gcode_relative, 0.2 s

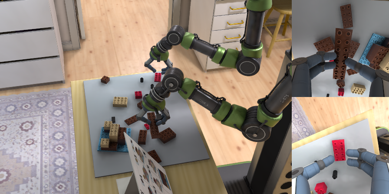R 409 -389 39, 0 0 -100, -96 27 0, 24, tips 0 -21 129, 12 20 130, -12 20 130. L 514 -7 98, -1 0 -100, 100 -4 -1, 18, tips 0 18 130, 12 -17 131, -12 -17 131. Base. Camera 733 989 1200, -14 -72 -68, -98 19 0

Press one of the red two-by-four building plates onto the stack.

T1 G91 G1 X0.0 Y0.0 Z0.0 A0.0 B0.0 C0.0 S24.2
T2 G91 G1 X44.5 Y-4.8 Z5.7 A0.1 B-0.2 C-4.3 S3.1
